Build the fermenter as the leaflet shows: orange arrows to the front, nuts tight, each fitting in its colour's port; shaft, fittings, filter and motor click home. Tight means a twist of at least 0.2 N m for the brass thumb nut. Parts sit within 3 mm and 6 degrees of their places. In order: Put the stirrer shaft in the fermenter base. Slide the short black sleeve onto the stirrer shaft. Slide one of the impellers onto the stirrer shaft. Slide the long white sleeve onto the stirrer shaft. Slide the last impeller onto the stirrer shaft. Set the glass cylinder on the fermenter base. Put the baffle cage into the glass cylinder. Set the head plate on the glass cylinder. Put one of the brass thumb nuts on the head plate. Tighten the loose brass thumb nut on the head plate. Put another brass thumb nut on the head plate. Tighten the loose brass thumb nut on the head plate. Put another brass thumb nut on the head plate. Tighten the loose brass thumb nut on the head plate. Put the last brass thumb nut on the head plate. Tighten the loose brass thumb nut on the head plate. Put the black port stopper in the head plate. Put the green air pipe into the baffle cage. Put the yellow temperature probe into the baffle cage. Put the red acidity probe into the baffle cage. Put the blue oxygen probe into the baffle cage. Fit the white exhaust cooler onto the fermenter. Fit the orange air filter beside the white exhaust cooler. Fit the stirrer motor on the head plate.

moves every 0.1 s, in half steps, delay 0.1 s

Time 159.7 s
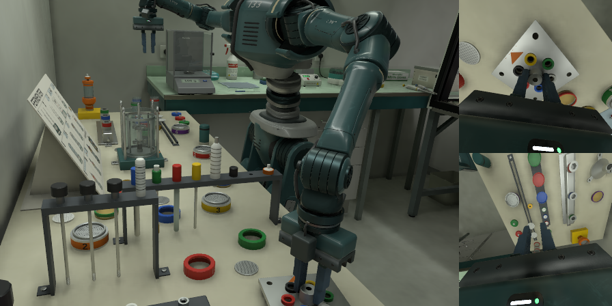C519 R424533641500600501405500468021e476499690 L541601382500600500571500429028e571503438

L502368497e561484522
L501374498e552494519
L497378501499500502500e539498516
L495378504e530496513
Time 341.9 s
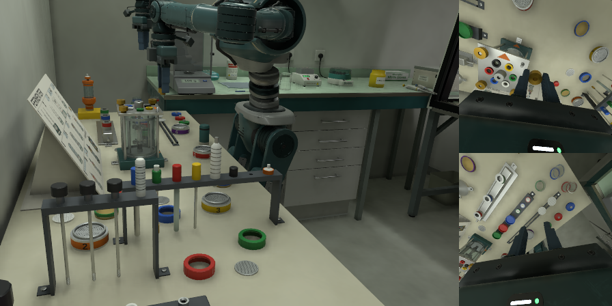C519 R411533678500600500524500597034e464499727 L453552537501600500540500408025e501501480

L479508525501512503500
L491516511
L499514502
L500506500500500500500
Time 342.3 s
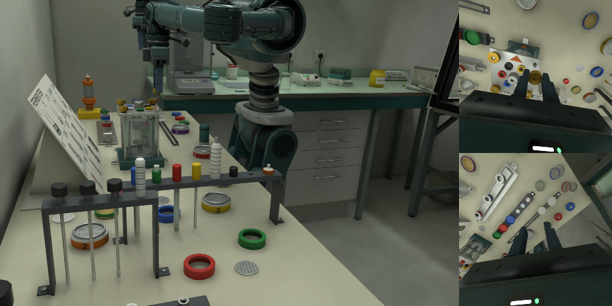C519 R411533678500600500524500597034e464499727 L450554540500600500535500406025e497502482

hold
hold
hold
L499520502
L499540502
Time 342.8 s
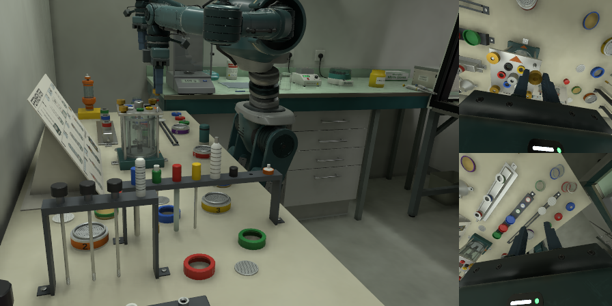C519 R411533678500600500524500597034e464499727 L450555540500600500535500406025e497503482

L501546503
L499538502
L500532500
L500526500
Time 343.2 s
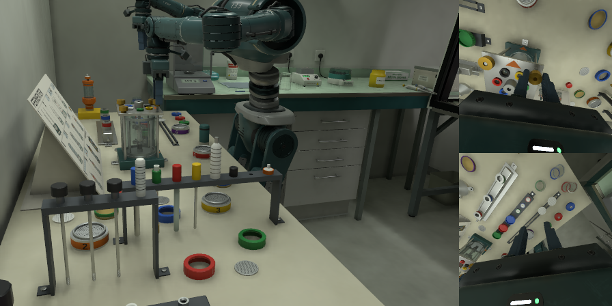C519 R411533678500600500524500597034e464499727 L450564540500600500535500406025e497507483

L500516500
hold
hold
L500502500500542500500
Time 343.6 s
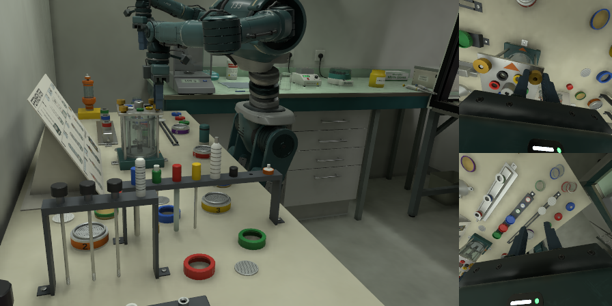C519 R411533678500600500524500597034e464499727 L450566540500600500535500406025e497508483

L500504500500584500500e501492498
L498504499500604500500
L498504499500606500500
L498504499500606500500
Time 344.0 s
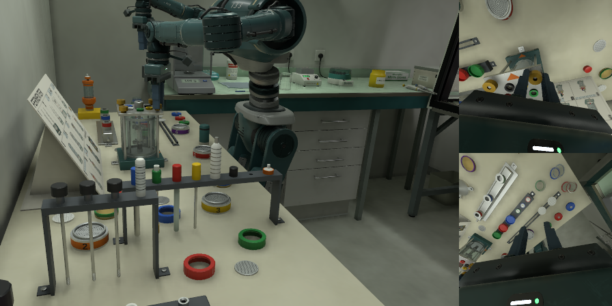C519 R411533678500600500524500597034e464499727 L450566540500600500469500405025e497507483

L498504499500606500500
L498504499500606500500
L497504501500606500500
L497504501500606500500e497492501
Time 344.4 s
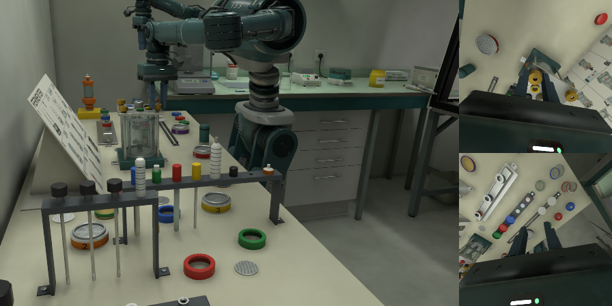C519 R411533678500600500524500597034e464499727 L450566540500600501412501452025e497506482

L499504502499606502500
L499504502499606502500
L499504502499606502500
L499504502500606500500
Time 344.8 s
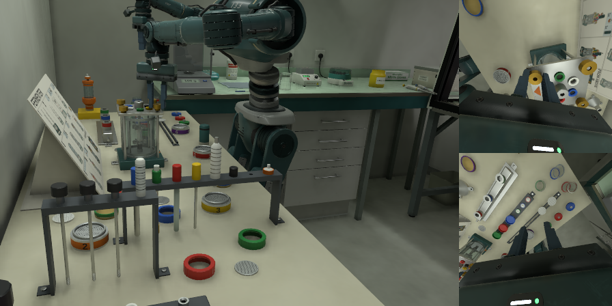C519 R411533678500600500524500597034e464499727 L449566540500600501403500526025e497505482

L499504502500606500500
L501504503499604502500
L501504503499606502500e496490502
L501504503498606499500
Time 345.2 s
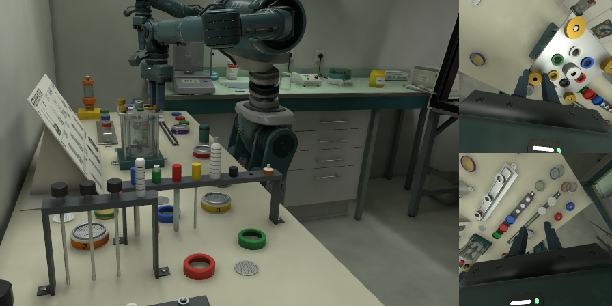C519 R411533678500600500524500597034e464499727 L449566540500600500447499585025e497504483

L501504503498606499500
L501504503500606500500
L501504503500606500500
L502504501498606499500
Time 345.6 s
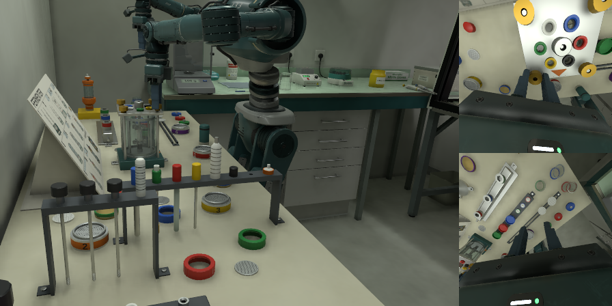C519 R411533678500600500524500597034e464499727 L449566540500600501520499598025e496503483

L502504501498598499500
L502504501498562499500
L502504501500526500500
hold
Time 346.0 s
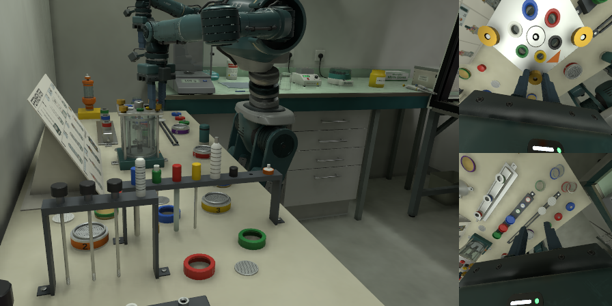C519 R411533678500600500524500597034e464499727 L449566541500600501562499578025e496503483

hold
L500504500498500499510
L500504500498500499509
hold
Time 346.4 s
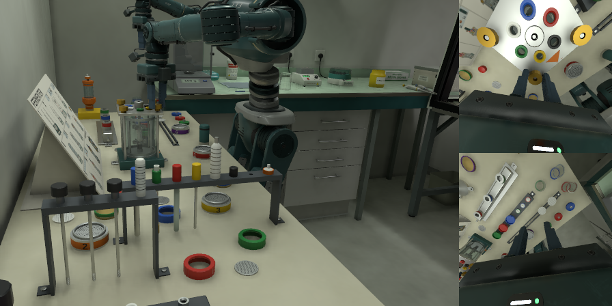C519 R411533678500600500524500597034e464499727 L449566541501600500563499578034e496503483

hold
L502498501500494500500
L502498501500456500500
L500500500502416501500e504500498
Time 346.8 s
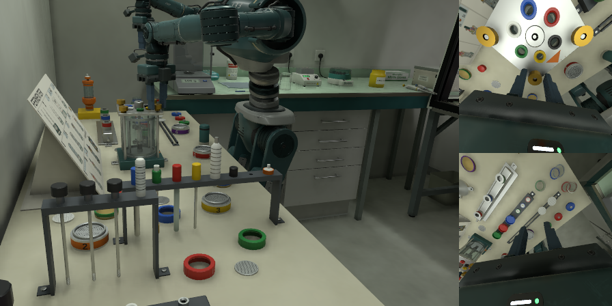C519 R411533678500600500524500597034e464499727 L449566541500600500553500585034e496503483

L501500498502396501500
L501500498500394500500
L500500500500392500500
L500500500500392500500e500502500
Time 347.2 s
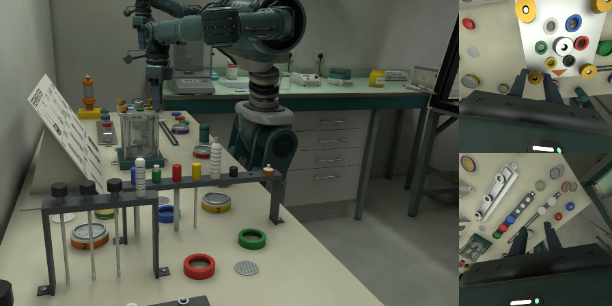C519 R411533678500600500524500597034e464499727 L449566540500600500479500598034e496504483

L500500500500392500500
L500500500500392500500
L500500500502392501500e499498502
L498500499502392501500
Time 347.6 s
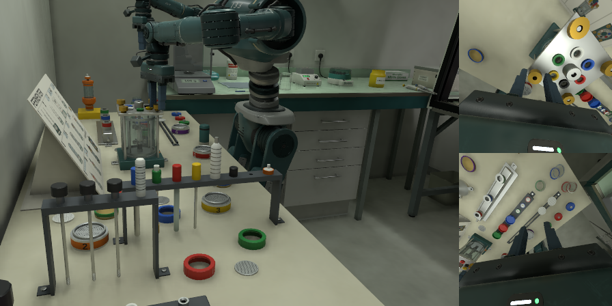C519 R411533678500600500524500597034e464499727 L449566540500600500416500554034e496504483

L500500500502392501500
L500500500501392498500
L500500500501392498500
L500500500500392500500
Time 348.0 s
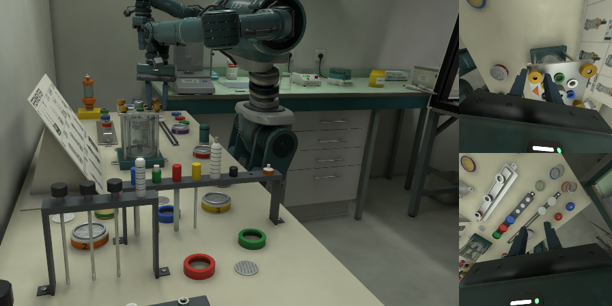C519 R411533678500600500524500597034e464499727 L449566540501600501402501478034e496506483

L500500500500394500500
L500500500500392500500e500502500
L500500500500392500500
L500500500500392500500
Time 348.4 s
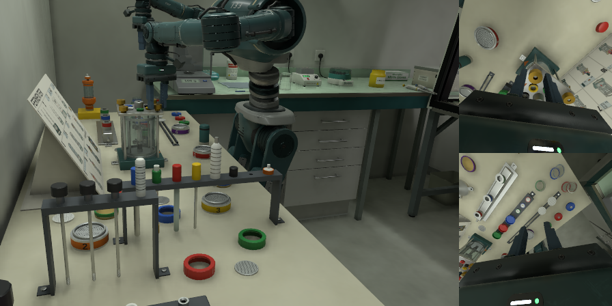C519 R411533678500600500524500597034e464499727 L449566540500600500446501416034e496507483

L500500500500392500500
L500500500500392500500e500502500
L500502500500392500500
L500500500500392500500
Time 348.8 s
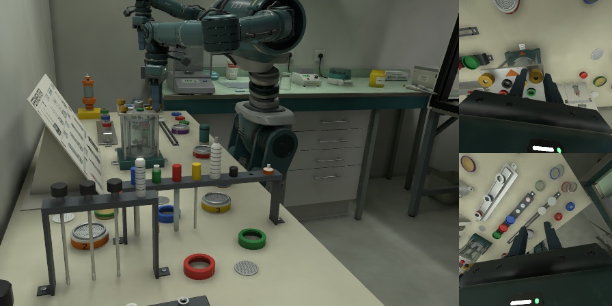C519 R411533678500600500524500597034e464499727 L449566540500600500521500402034e496508483

L500500500500392500500
L500500500502394501500e504500498
L500500500502394501500
L501500498500392500500
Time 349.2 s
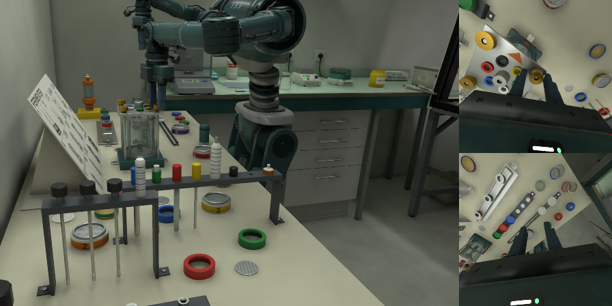C519 R411533678500600500524500597034e464499727 L449566540500600501584501445034e497508483

L501500498500392500500
L500500500500400500500
L500500500501436498500
L500500500501474498500
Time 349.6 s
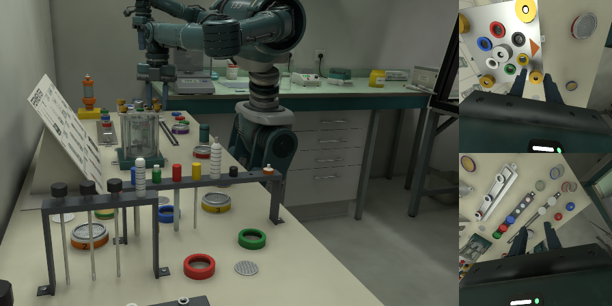C519 R411533678500600500524500597034e464499727 L449566540500600500600500509034e497510483

hold
hold
L500500500500502500466
hold
